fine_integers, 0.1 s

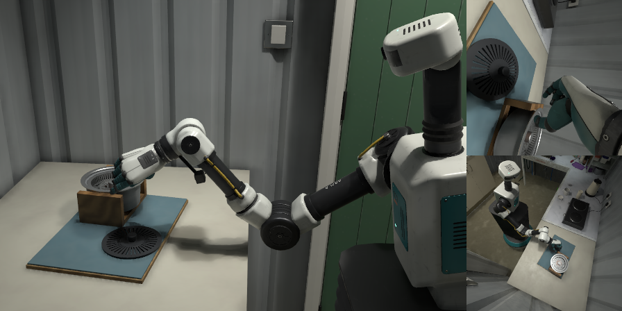R 713 -280 134, 59 -42 -69, 59 81 2, 29, tips 15 16 124, 15 77 126, 6 43 74, -10 40 66, -22 39 59. Camera 418 806 669, 2 -93 -37, -100 -3 3
71256,-28013,13421,7343,22330,-2937,2861,1477,1642,12392,1497,7672,12556,598,4334,7400,-978,4034,6573,-2171,3904,5940

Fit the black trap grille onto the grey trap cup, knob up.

68871,-23301,11278,7327,22447,-3020,2828,1482,1684,12395,1491,7740,12553,611,4381,7377,-986,4007,6542,-2161,3881,5914
